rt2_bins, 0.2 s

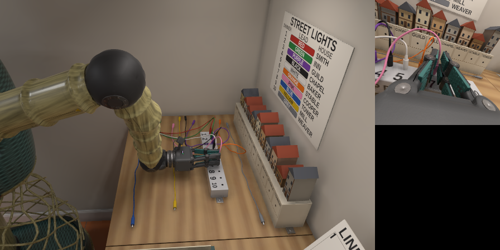R 822 -263 80, 97 -25 0, -25 -97 -1, 10. Base. Camera 483 -939 718, 27 79 -55, 95 -32 1

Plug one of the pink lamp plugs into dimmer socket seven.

0 128 128 124 128 128 128 254 128 128 128
